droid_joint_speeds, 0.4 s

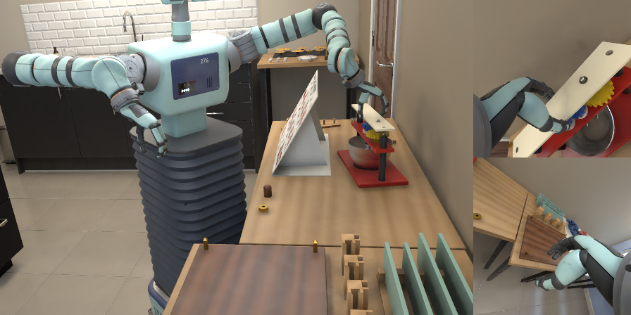R joints 34 103 -24 119 105 -62 43, 450 -368 252, 0 0 -100, 98 20 0, 46, tips 12 10 105, 20 68 106, 5 69 105. L joints 104 73 -108 103 94 -91 134, 536 356 186, -3 3 -100, -62 -79 0, 50, tips 13 -7 105, 20 -70 105, 6 -70 106. Torso joints 267. Base. Camera 1360 -799 605, -75 56 -36, 62 78 -7

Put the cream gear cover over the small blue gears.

[0.00, 0.00, 0.00, 0.00, 0.00, 0.00, 0.00, 0.42, 0.000, 0.000, 0.000, 0.000, 0.000, 0.000, 0.000, 0.000, 0.000, -0.04, -0.02, 0.00, -0.01, -0.05, 0.03, 0.02, 0.56, 0.000, 0.000, 0.000, 0.000, 0.000, 0.000, -0.002, 0.000, -0.001, 0.000, 0.000, 0.000, 0.000]
